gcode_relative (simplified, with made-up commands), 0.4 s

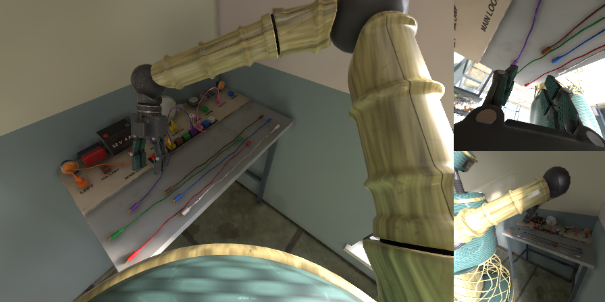R 467 241 132, -53 9 -84, -19 -98 2, 54. Base. Camera 130 2 565, 68 2 -74, 3 -100 0

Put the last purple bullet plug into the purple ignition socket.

G91 G1 X-40.7 Y36.0 Z-26.7 A2.7 B12.3 C-11.1 S54.3
